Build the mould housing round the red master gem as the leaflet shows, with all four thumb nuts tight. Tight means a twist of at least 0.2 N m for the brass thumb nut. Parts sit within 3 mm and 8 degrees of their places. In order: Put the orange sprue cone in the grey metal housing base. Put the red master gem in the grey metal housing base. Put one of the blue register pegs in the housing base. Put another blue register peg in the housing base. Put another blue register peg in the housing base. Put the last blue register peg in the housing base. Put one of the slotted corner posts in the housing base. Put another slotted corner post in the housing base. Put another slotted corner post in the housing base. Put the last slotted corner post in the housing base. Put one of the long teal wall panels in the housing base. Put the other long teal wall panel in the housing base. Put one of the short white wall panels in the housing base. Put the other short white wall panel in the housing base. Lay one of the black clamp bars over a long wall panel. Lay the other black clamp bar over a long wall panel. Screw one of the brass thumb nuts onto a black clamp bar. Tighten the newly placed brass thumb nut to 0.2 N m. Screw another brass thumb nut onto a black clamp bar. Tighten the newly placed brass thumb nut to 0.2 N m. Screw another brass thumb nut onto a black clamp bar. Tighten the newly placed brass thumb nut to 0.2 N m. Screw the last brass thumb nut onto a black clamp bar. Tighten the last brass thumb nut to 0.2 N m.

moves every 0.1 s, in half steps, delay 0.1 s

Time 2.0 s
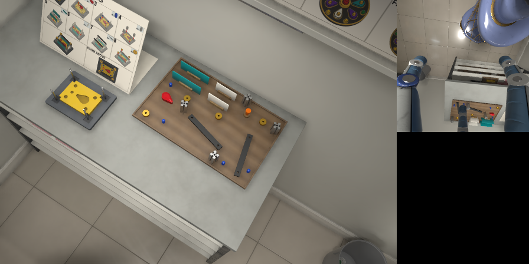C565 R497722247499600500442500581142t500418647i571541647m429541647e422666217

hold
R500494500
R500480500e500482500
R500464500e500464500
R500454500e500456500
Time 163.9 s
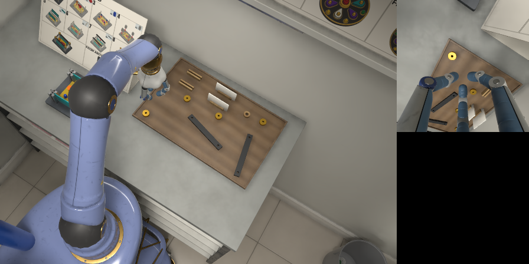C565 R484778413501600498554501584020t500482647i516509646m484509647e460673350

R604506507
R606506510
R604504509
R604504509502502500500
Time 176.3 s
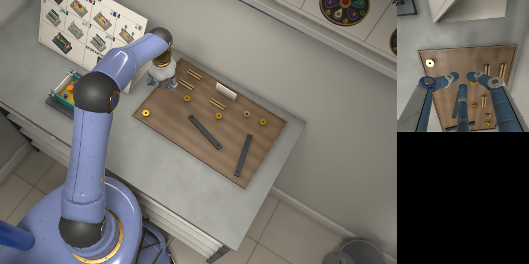C565 R496778424504600505590494543019t500482646i515509647m485509647e462679355

R606504510503466494500
R606504510503466494500
R606504510503470492500
R604506509503472492500
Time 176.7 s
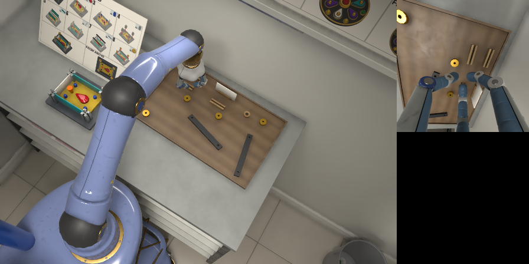C565 R517779425506600508577491563019t500482646i515509647m485509647e475686357

R601506511503476492500
R596504510503478494500
R576504507503484496500
R556508504503490496500
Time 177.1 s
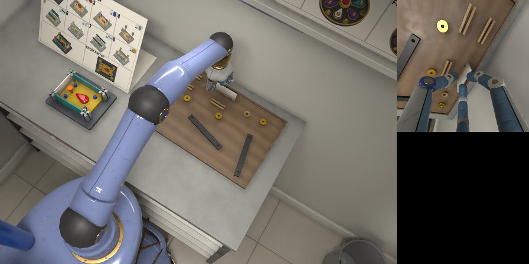C565 R542780427508599511560486579019t500482646i515509647m485509647e489698358

R536516503503494496500
R518522503
R508516501500498498500
hold
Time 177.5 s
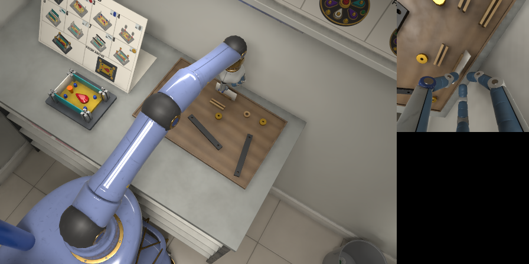C565 R551783428509599512555485582019t500482646i515509647m485509647e494705359

R498500500
hold
R500502500t500499500i501501500m499501500
R498512502500500502500
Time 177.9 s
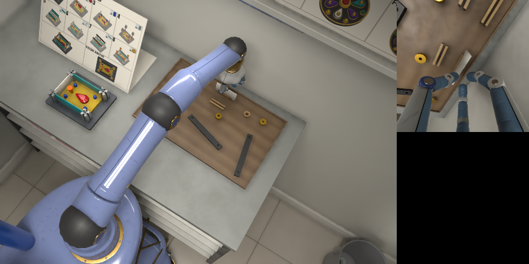C565 R551784428510599512555485582019t500482646i515509647m485509647e494705359

R496522501498500502500
R498526502
R498526502
R500524500
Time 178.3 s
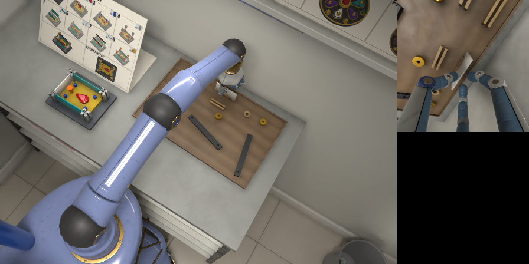C565 R551788428509599511555486582021t500481646i516509647m484509647e495708360

R500520500
R500512500
hold
hold
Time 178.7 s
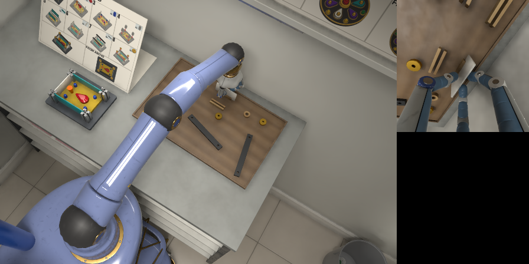C565 R550793429509599511555486582021t500481646i516509647m484510647e495710361

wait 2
Rt500502500i498498500m502498500
Rt500504500i496497500m504497500
Rt500504500i496497500m504497500
Rt500504500i495497500m505497500
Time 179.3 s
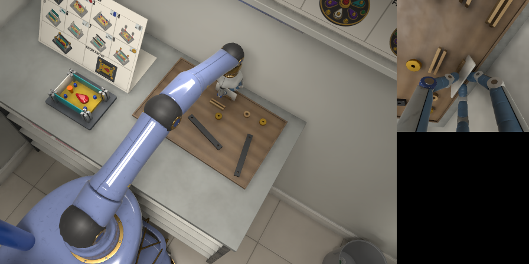C565 R550793429509599511555486582015t500484646i514508647m486508647e495710361

Rt500504500i495498500m505497500
Rt500504500i495498500m505497500
Ri495497499m505497499
Rt500499500i495497499m506497499
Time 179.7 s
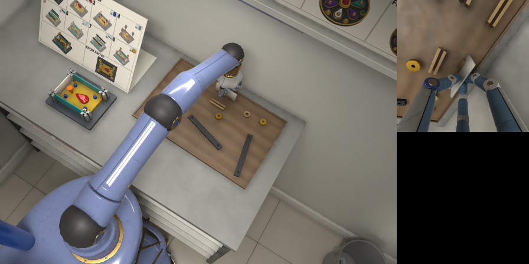C565 R550793429509599511555486582006t500488647i509506647m491505647e495710361

Rt500504498i495497497m505497497
R500496498t500510495i489493492m512493492
R500482498t500516491i482489486m518489486
R498466500500502500500t500517491i481489486m519489486
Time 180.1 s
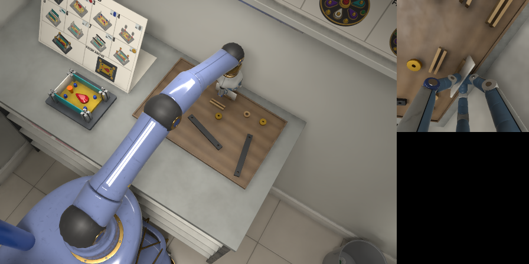C565 R550792428509599511555486582002t500488647i506504646m494504647e495710361

R490456499500506502500
R480456497500508502500
R465464493500512500500
R449472490500516502500
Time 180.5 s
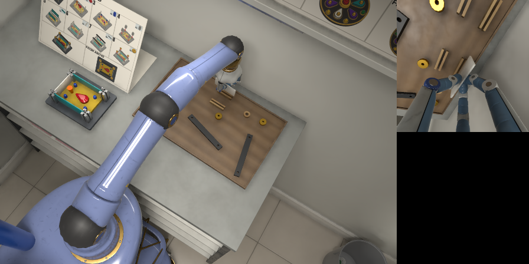C565 R548783428509599511559486579000t500489646i505504646m495504646e493704359

R427480487502520502500
R412486483502526502500
R402484479499534504500
R398484481499538506500
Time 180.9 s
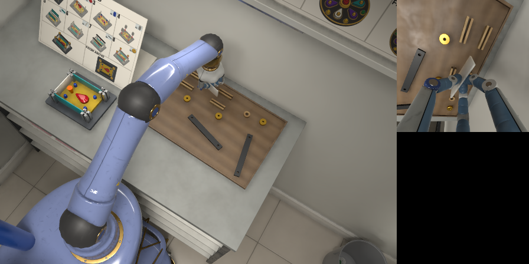C565 R531779425510599511572485567000t500489646i505504646m495504646e482690357

R398486481499540506500
R396486481499542506500
R396486481499546506500
R398486481499546506500
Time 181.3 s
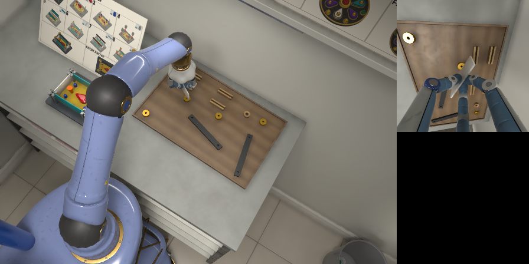C565 R508776421509599509590488541000t500489646i505504646m495504646e467678353

R396484481499546506500
R396484481499548508500
R398486481497546508500
R398488481497544508500
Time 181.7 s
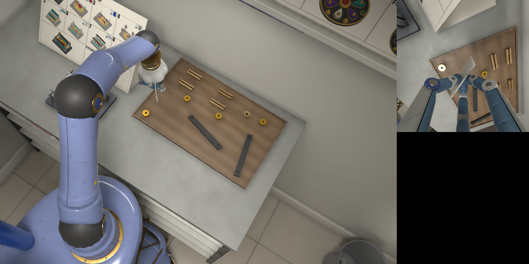C565 R485773417507600506600492506000t500489646i505504646m495504646e453672349

R396486481497544508500
R396484481497542506500
R398486481497540506500
R398486479497538508500
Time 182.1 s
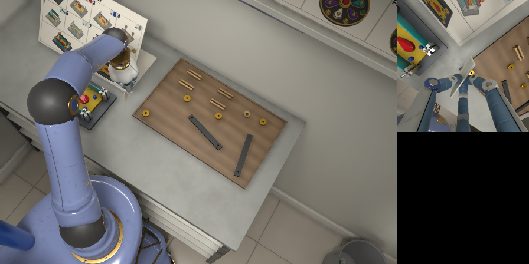C565 R461770413505600502596496474000t500489646i505504646m495504646e442668344

R404486482499532506500
R410488483499526506500
R427494485497520504500
R449500490497512504500
